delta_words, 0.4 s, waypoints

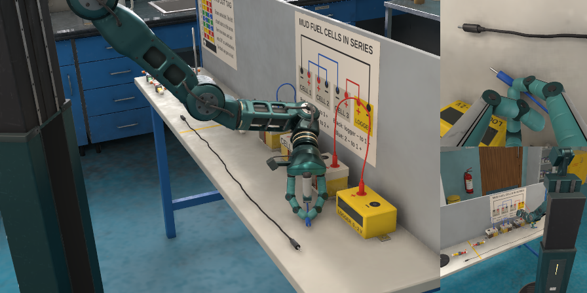R 154 727 1240, -4 90 -43, 7 43 90, 13, tips 0 29 104, 6 4 149, -7 4 149. Base. Camera 743, -3 40 92, 100 7 0

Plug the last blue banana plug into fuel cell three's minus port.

R right 0 close 3t500500499i489493492m511494493
